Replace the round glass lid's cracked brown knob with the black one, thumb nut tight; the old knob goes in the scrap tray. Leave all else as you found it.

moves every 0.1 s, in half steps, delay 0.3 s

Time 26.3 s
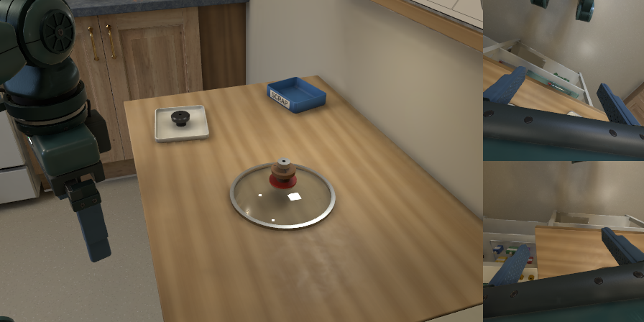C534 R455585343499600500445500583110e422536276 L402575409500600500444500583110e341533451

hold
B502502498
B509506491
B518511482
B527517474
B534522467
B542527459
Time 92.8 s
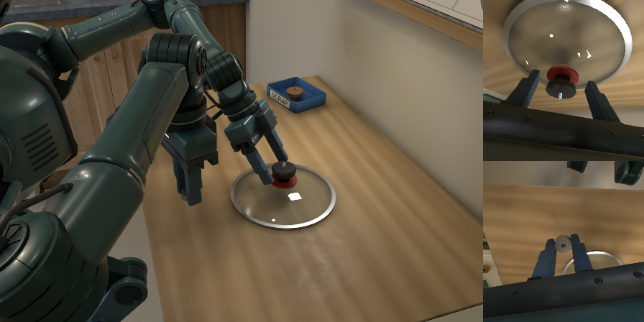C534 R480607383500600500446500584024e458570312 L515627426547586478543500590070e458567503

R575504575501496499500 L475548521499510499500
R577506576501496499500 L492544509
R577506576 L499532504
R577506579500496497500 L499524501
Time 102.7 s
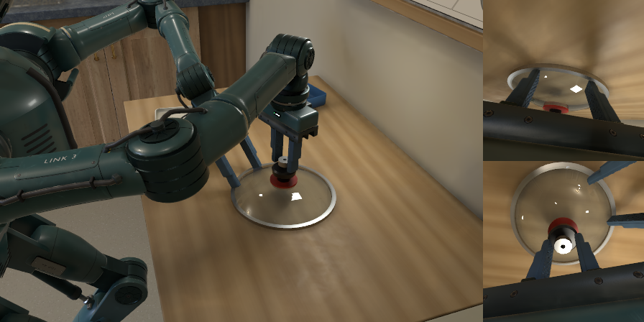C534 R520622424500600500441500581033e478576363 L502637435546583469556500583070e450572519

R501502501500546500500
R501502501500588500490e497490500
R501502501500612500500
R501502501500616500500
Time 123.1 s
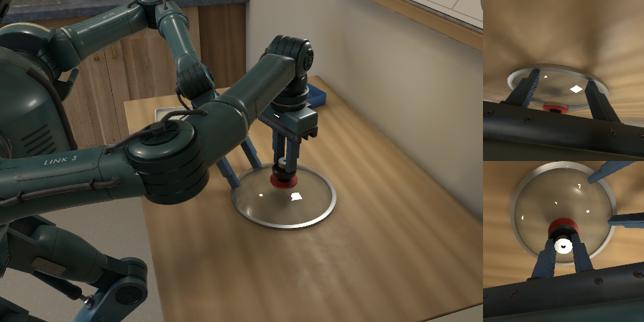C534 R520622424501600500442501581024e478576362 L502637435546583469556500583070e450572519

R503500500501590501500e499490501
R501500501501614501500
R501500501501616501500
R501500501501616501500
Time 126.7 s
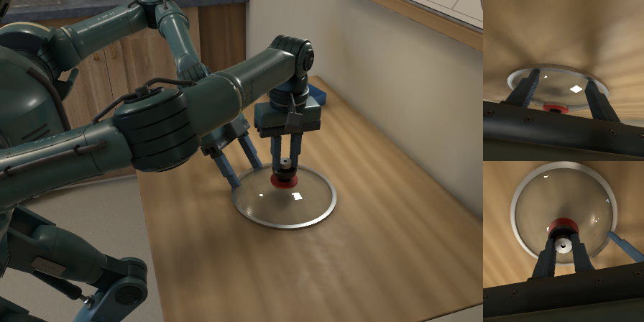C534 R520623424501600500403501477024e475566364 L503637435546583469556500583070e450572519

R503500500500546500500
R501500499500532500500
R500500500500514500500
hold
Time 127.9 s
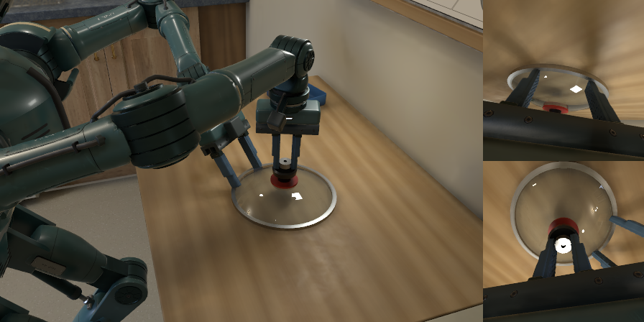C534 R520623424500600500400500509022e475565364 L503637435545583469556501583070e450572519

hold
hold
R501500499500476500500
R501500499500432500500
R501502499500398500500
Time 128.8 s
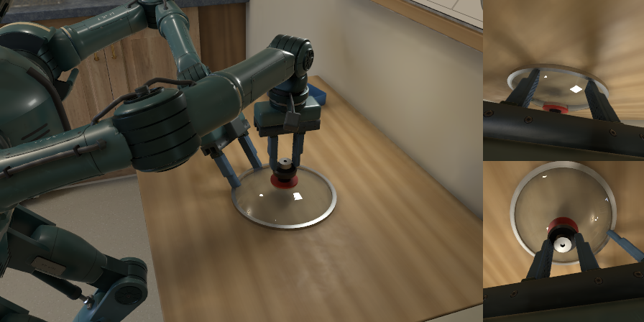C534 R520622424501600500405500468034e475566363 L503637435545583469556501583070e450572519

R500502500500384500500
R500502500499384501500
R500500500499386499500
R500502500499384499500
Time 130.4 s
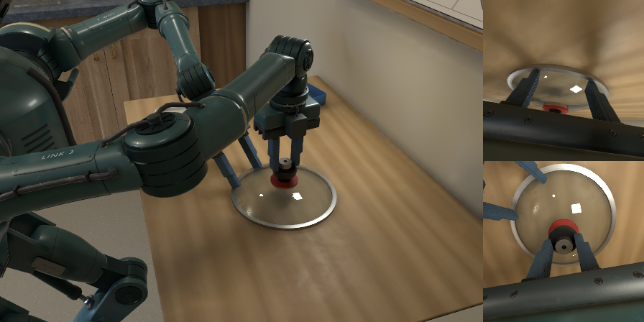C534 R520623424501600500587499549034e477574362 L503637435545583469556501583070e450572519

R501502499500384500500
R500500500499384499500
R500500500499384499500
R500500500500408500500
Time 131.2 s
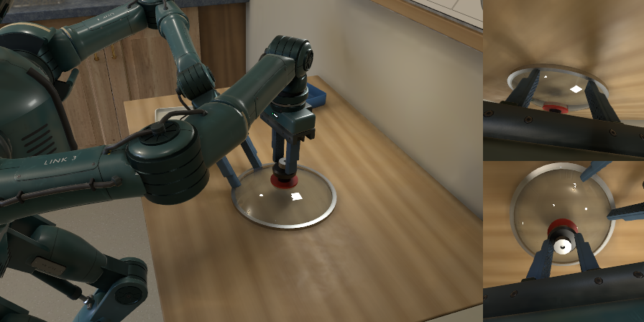C534 R520622424501600500448500585034e478576362 L503637435545583469556501583070e450572519

hold
hold
R501500501500502500478
hold
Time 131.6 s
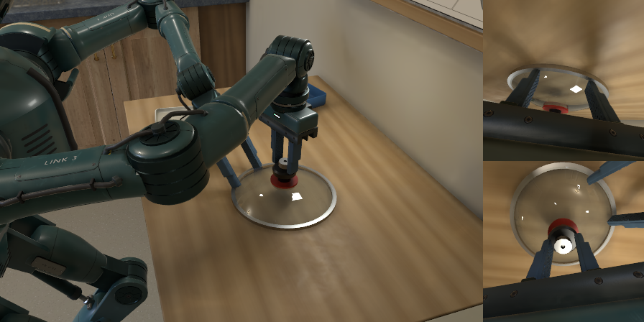C534 R520622424501600500443500582034e478576362 L503637435545583469556501583070e450572519

R500500500500500500500
hold
R499502501500524500500
R499502501500570500500
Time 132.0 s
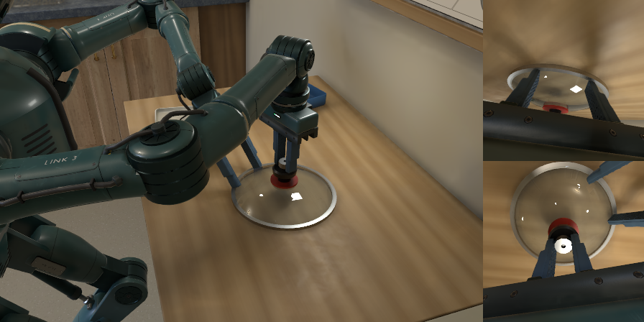C534 R520622424501600500443500582023e478576362 L503637435545583469556501583070e450572519

R499502501501604501500
R500500500500484500500 L500500500500500500500
hold
hold
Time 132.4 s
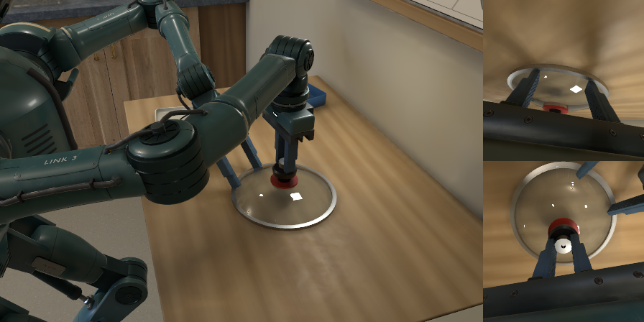C534 R520622424501600500470501595023e478576362 L503637435545583469556501583070e450572519

hold
hold
R500500500500500500520
hold
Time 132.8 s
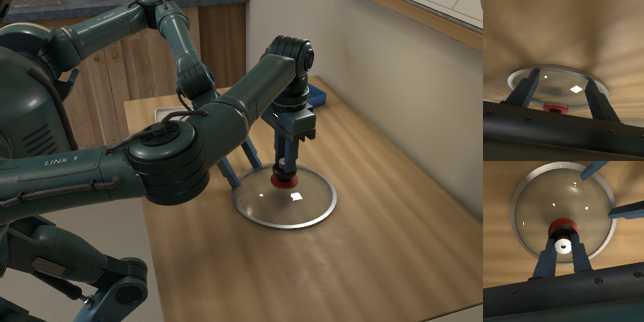C534 R520622424501600500454501589022e478576362 L502637435545583469556501583070e450572520

hold
hold
R500498500 L500498500
R500488500 L500488500
R500472497 L500472503
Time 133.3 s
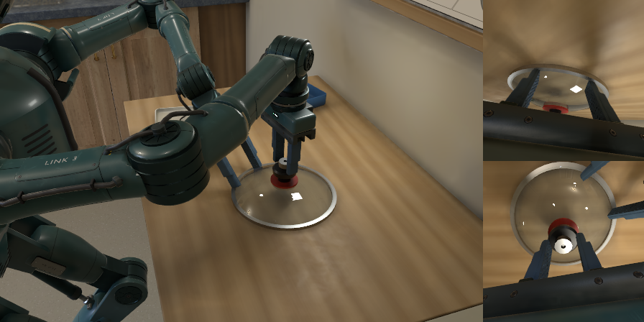C534 R520622424501600500454501589042e478576362 L503637435545583469556501583070e450572519

R497448489 L499448510
R491430475500502500538 L496430519501498501510
R481432453500512500500 L494430533503490508500
R473444435501522501500 L493440543508480515500
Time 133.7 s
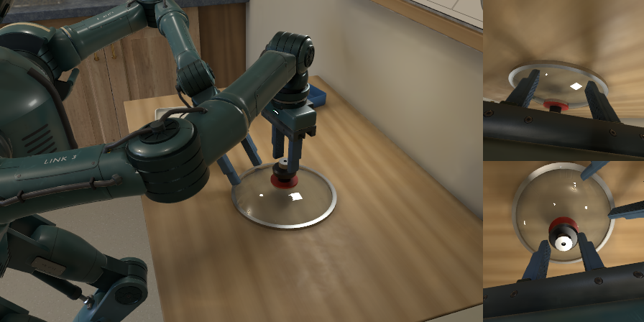C534 R520620424501600500454501589042e478575362 L503635435545583469556501583070e450571520

R468452419500528503500 L492438558511474521500
R467454412499526501500e471464413 L490432567512472522500
R465454414500524500500e466460416 L489428571511472521500
R467458421501522501500e464464426 L488436563509476519500e473464505
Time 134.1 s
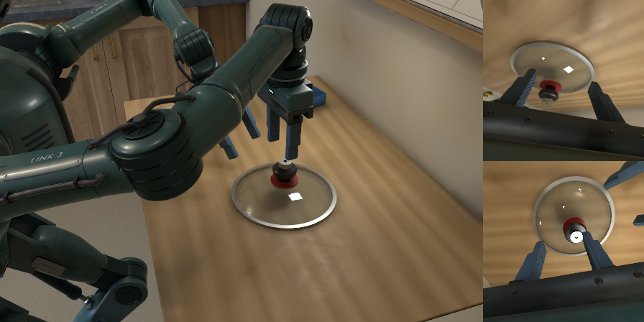C534 R517607415501600500461500592061e476569354 L502621442543587474550501587080e445564523

R478472441500516503500e471472452 L493454546506482514500
R487482464499510501500e480480471 L497470530505488510500
R494492483e491490489 L498488514
hold
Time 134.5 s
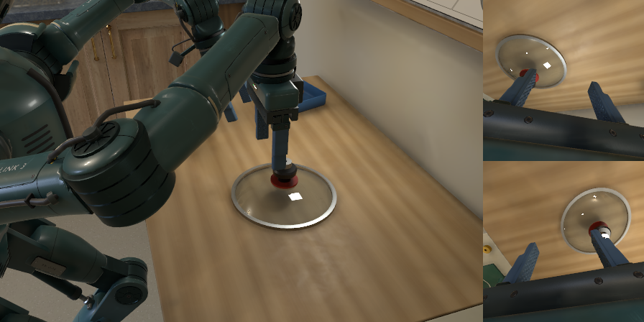C534 R510597398501600500478500598080e470562337 L499607455533594488533501595080e439557524

hold
hold
hold
hold
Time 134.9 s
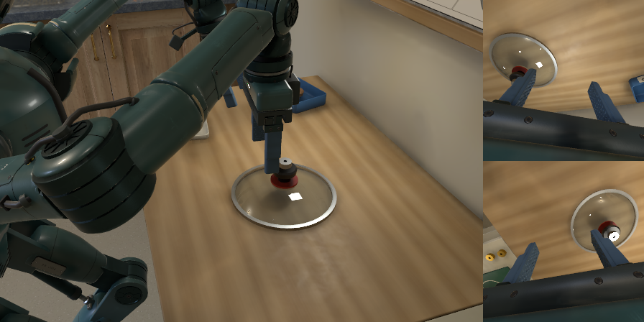C534 R508595392500600500483500598080e467559333 L499603459530595491528500596080e438555524

R501502501 L503502503
hold
hold
hold
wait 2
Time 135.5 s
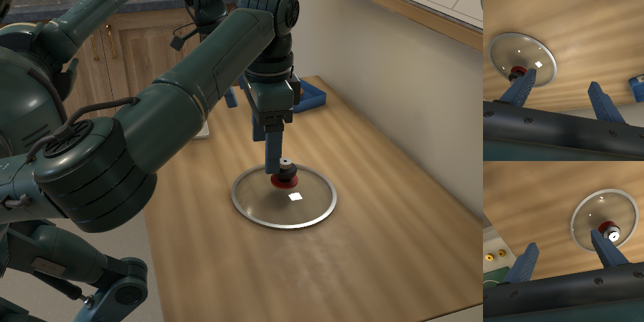C534 R508595393500600500482500598080e467560333 L499603459530595491528500596080e438555524

hold
hold
hold
hold
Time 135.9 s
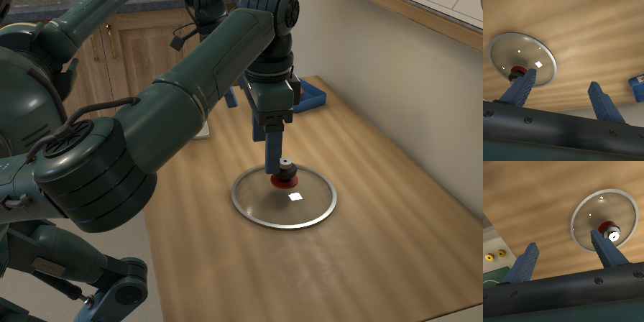C534 R508595393500600500482500598080e467560333 L499603459530595491528500596080e438555524

hold
hold
hold
hold
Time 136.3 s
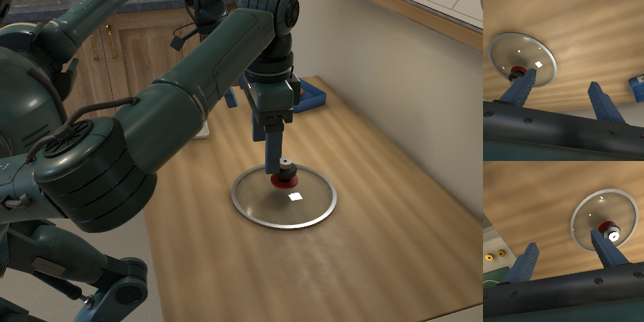C534 R508595393500600500482500598080e467560333 L499603459530595491528500596080e438555524

done
